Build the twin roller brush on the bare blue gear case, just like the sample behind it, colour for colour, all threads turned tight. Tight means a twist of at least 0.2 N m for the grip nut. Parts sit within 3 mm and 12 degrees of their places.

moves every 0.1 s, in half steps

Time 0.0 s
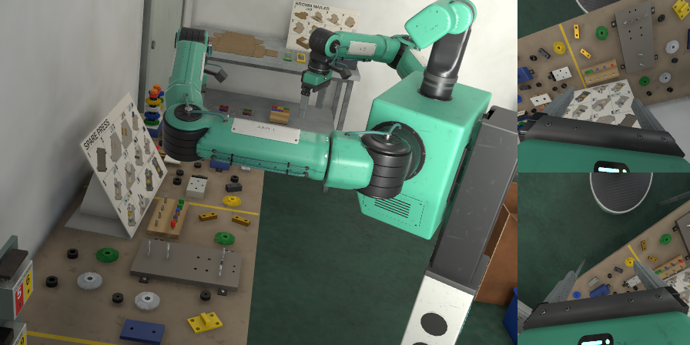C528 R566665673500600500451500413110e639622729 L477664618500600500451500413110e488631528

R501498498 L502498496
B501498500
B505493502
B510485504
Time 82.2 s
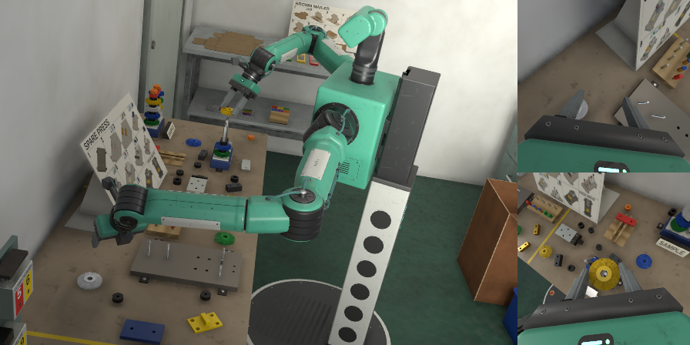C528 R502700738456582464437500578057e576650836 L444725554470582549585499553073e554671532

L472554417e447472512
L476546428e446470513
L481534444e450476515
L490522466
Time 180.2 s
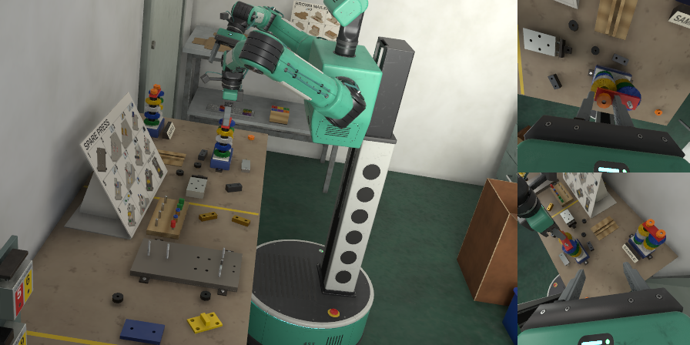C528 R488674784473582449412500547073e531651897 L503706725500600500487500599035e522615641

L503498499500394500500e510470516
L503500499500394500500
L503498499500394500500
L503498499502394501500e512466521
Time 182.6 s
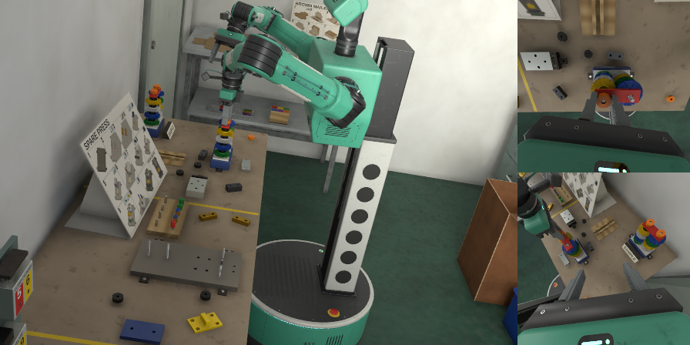C528 R488674784473582449412500547073e531651897 L503706725500600500533500595026e522618640

L503500499500606500500e490526493
L503500499500608500500
L504500497500608500500
L502500496500606500500e493526492
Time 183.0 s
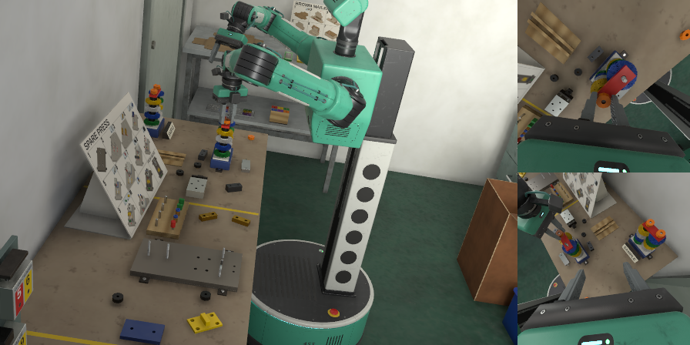C528 R488674784473582449412500547073e531651897 L504706726500600500591500541026e520624638

L502500496500608500500
L502500496500606500500
L502500496500606500500e495522493
L502500496499606502500
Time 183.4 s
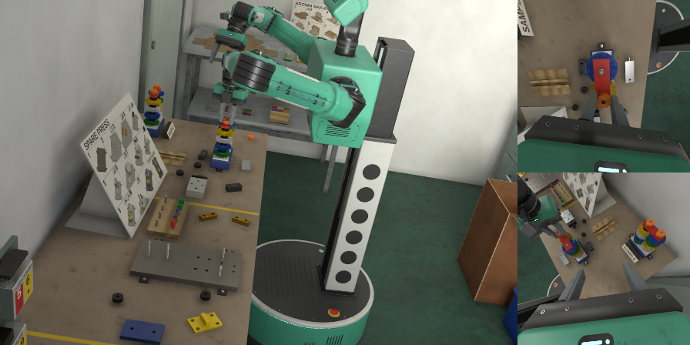C528 R488674784473582449412500547073e531651897 L504706726500600500593500463026e519629636

L502500496499608502500
L502500496500608500500e496518496
L502500496500608500500
L502500496499606502500
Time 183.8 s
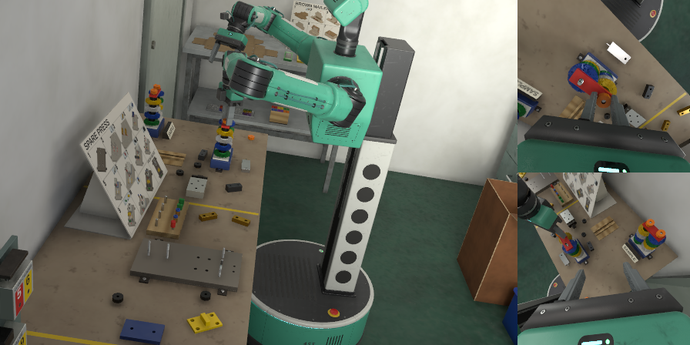C528 R488674784473582449412500547073e531651897 L504706725500600500536500407026e518633635

L502500496500606500500e496516498
L502500496500606500500
L502500496500608500500
L502500496500608500500e496518498
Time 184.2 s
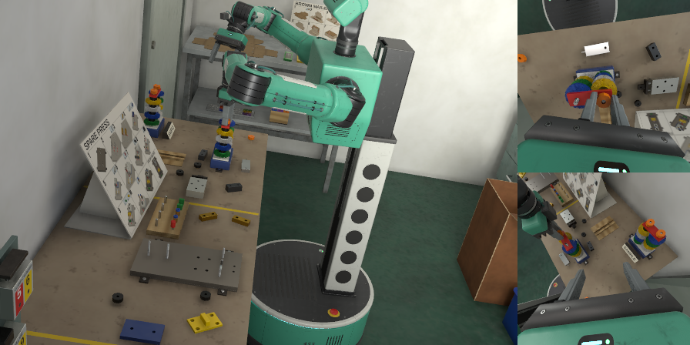C528 R488674784473582449412500547073e531651897 L504706725500600500458500409026e517637634

L502500496500608500500
L501500498500608500500
L501500498500584500500e497512496
L501500498500540500500
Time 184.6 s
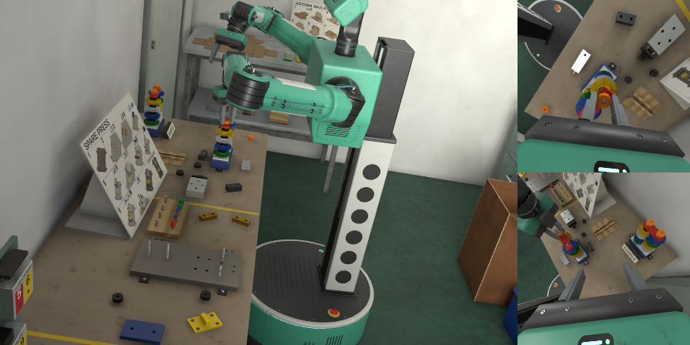C528 R488674784473582449412500547073e531651897 L504706725500600500410500456026e516640633

hold
hold
L501500498500498500510
hold
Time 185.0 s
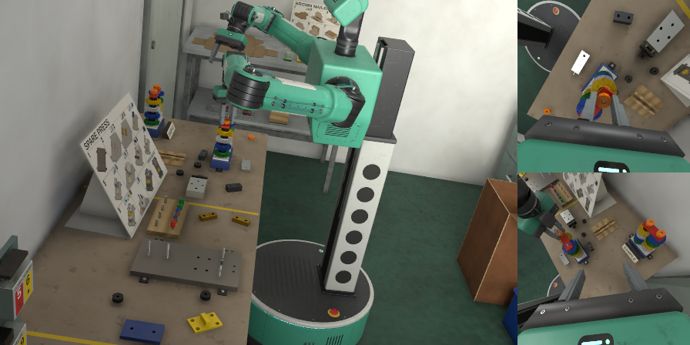C528 R488674784473582449412500547073e531651897 L504706725500600500410500457036e516640633

hold
hold
L504498500500494500500
L504498500500456500500
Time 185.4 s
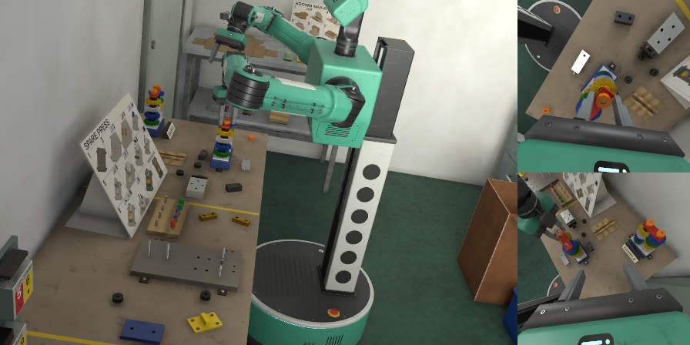C528 R488674784473582449412500547073e531651897 L504706725500600500413500451036e516640633

L503498499499414502500
L503498499499396502500e503482504
L502498501502394501500
L502498501502392501500e503484504
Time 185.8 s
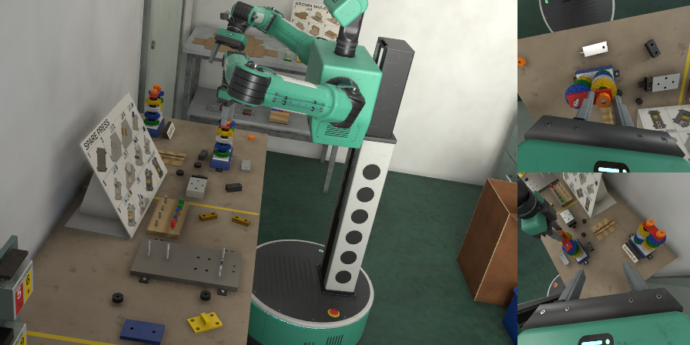C528 R488674784473582449412500547073e531652897 L504706725500600500472500404036e517637634

L503498499500394500500
L502498501500394500500e502482505
L500500500502392501500
L500498500502392501500e504482504
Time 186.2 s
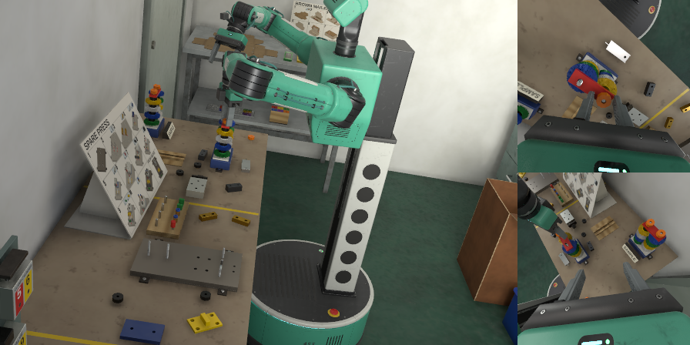C528 R488674784473582449412500547073e531652897 L504706725500600500551500414036e517633635

L503498499500392500500
L503498499500394500500e503482504
L501498498502394501500
L500498500502392501500e504480506
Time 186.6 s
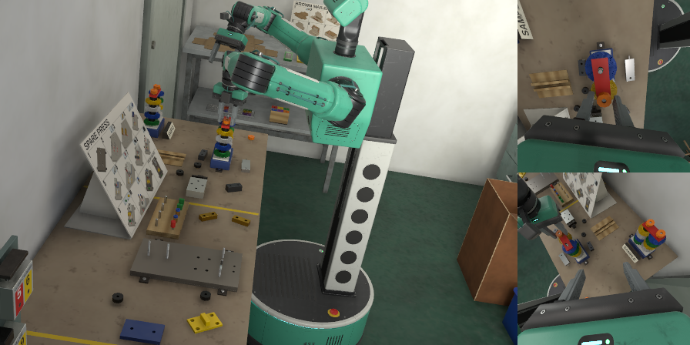C528 R488674784473582449412500547073e531651897 L504706725500600500597500478036e519629636

L503500499500392500500
L503498499500394500500e504478509
L501498498500394500500
L501498498500394500500e506478505
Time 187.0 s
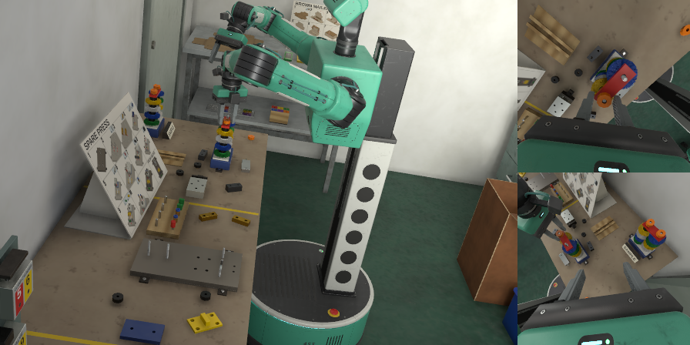C528 R488674784473582449412500547073e531651897 L503706725500600500583500556036e520624638

L501498498502394501500
L503498499500394500500e506474510
L503500499500392500500
L501498498499392502500
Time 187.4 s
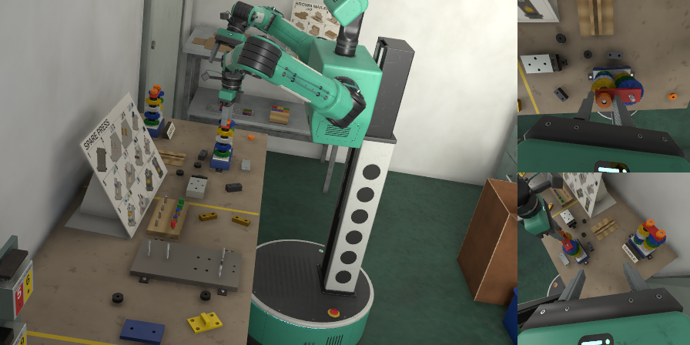C528 R488674784473582449412500547073e531651897 L503706725500600500517500599036e521618640

L504498497500394500500e509472513
L503498499500394500500
L503498499500394500500
L503498499500392500500e509470518
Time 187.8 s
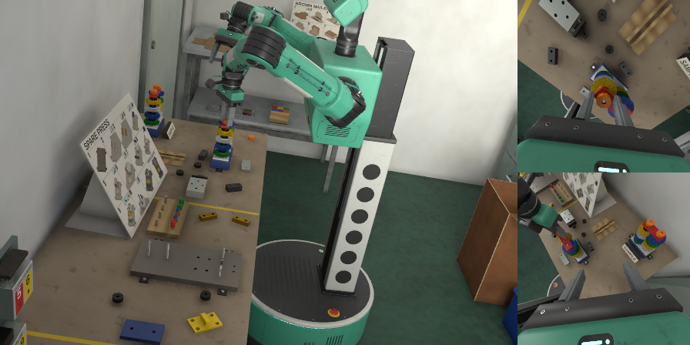C528 R488674784473582449412500547073e531651897 L504706725500600500440500580036e523612643

L504498497500392500500
L503498499500394500500
L503498499500400500500
L503498499499438502500
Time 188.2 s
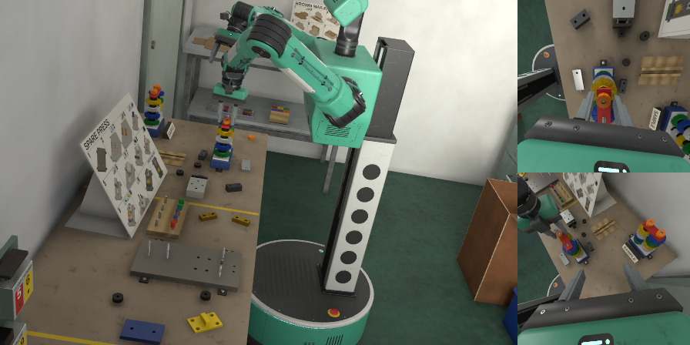C528 R488674784473582449412500547073e531651897 L504706725500600500402500518036e526605647

hold
hold
hold
L501500498502500501464
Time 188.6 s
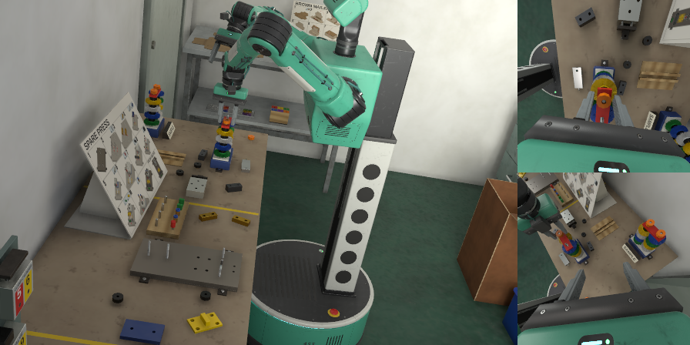C528 R488674784473582449412500547073e531651897 L504706725500600500401500514036e526604648

hold
L503498499
hold
L503498499500524500500e496506498
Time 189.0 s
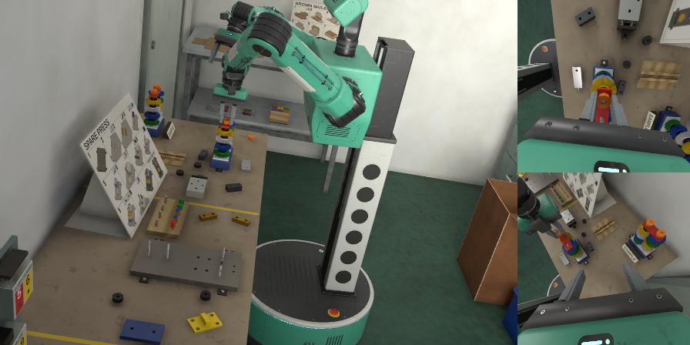C528 R488674784473582449412500547073e531651897 L504706725499600500401499516025e526604647

L503498499500568500500
L501498498500598500500
L501498498498606499500
L501498498498608499500e486532484
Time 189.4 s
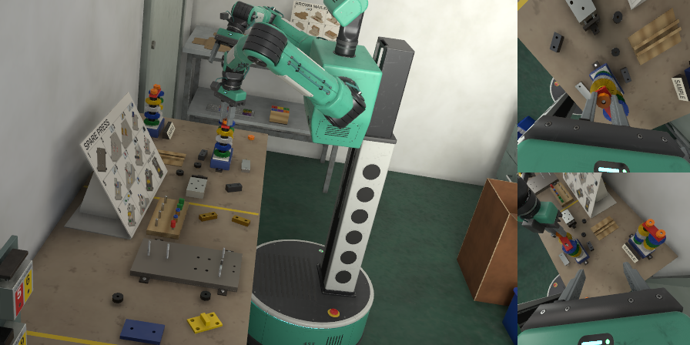C528 R488674784473582449412500547073e531651897 L503706725500600500437500577025e524610643

L501498498498608499500
L502498496498606499500
L502498496498608499500e488530487
L502498496500608500500
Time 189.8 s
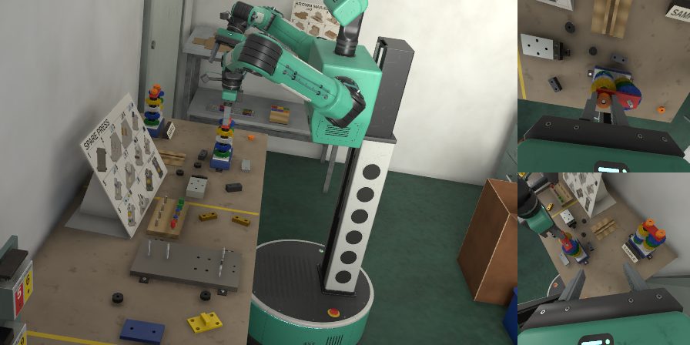C528 R488674784473582449412500547073e531651897 L503706725500600500513500599025e522617640

L502498496500608500500
L502498496499608502500e493526492
L502498496499608502500
L502500496499608502500
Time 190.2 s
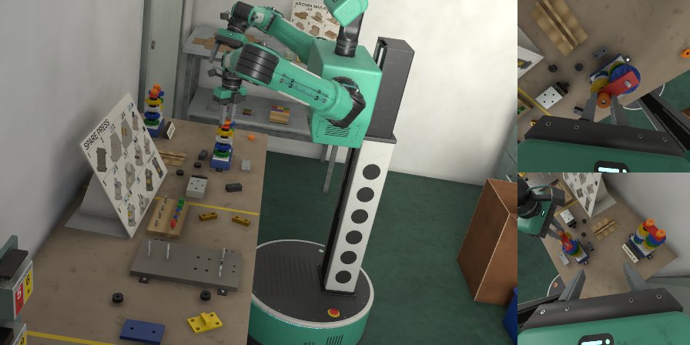C528 R488674784473582449412500547073e531652897 L504706726500600500581500558025e520623638

L502500496499608502500e492522494
L500500496499606502500
L500500496499606502500
L500500496499606502500e496520496
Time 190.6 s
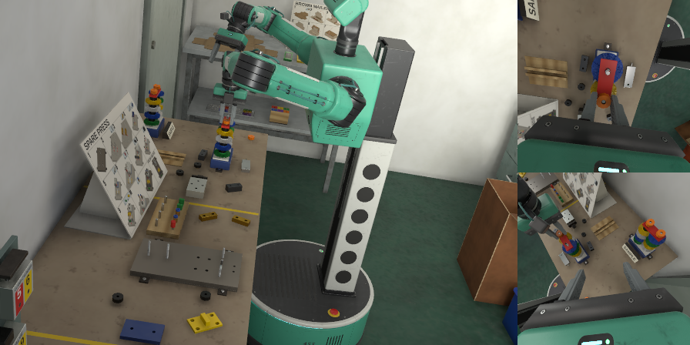C528 R488674784473582449412500547073e531651897 L504706726500600500598500481025e518629636

L500500496499608502500
L500500496499608502500
L500500496499608502500e496518496
L500500496499606502500
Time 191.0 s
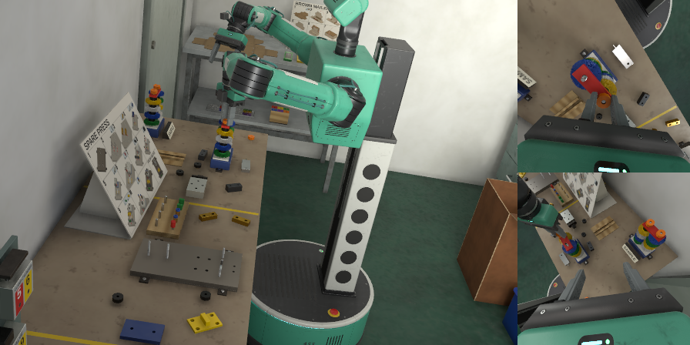C528 R488674784473582449412500547073e531651897 L504706726500600500554500416025e518632635

L500500496499606502500
L499500497500608500500e496514498
L499500497500608500500
L499500497499608502500
